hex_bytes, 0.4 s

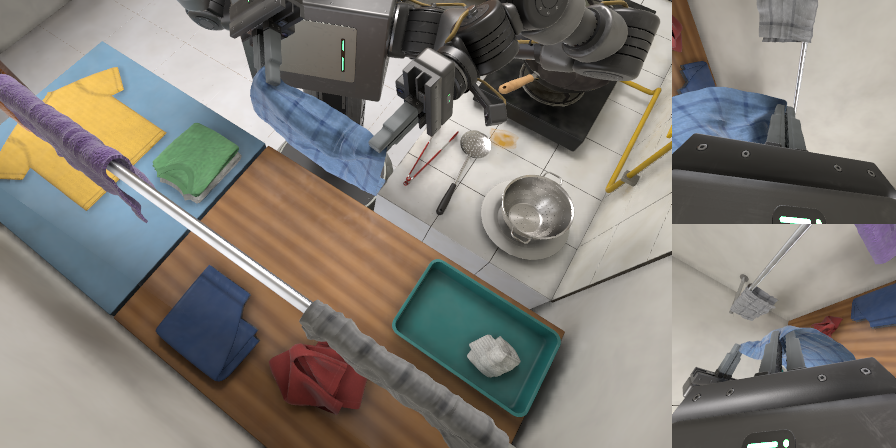R -101 454 412, 5 32 -95, -78 61 16, 8. L 55 456 301, -70 18 -69, -22 -97 -3, 2. Base. Camera 1751, -1 93 38, 100 1 0

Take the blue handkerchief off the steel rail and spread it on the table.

58F97185A75F6379B4F427805347C9A42790791FFF800800800
